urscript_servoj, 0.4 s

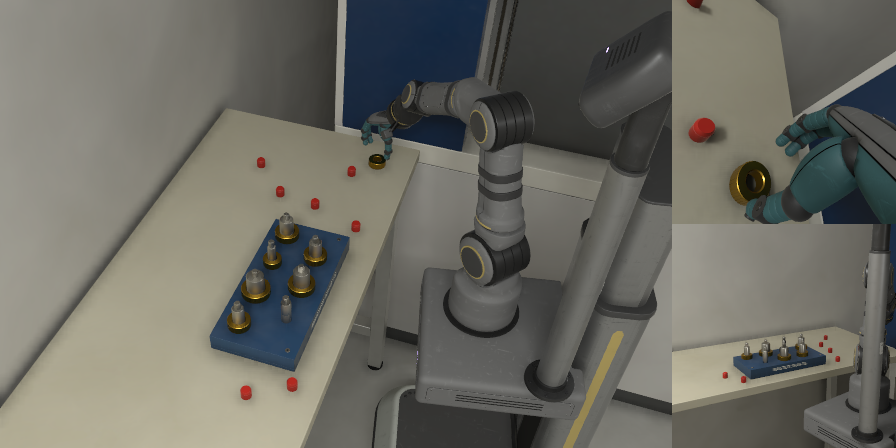R joints 51 5 -11 117 26 24 -36, 301 -365 49, 0 0 -100, 69 -73 0, 55, tips 13 5 105, 20 73 106, 6 73 106. Torso joints 415. Base. Camera 254 1010 1118, 7 -72 -69, -99 -12 2
servoj([0.8957, 0.0855, -0.1894, 2.0504, 0.4492, 0.4163, -0.6233])
rq_move(82)
set_thumb([0.013, 0.005, 0.105])
set_index([0.020, 0.073, 0.106])
set_middle([0.006, 0.073, 0.106])
set_torso([0.415])
set_base([0.000, 0.000, 0.0000])

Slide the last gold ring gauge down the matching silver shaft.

servoj([0.9229, 0.1320, -0.1599, 2.0987, 0.5705, 0.3263, -0.7521])
rq_move(93)
set_thumb([0.013, 0.008, 0.105])
set_index([0.020, 0.071, 0.106])
set_middle([0.006, 0.071, 0.106])
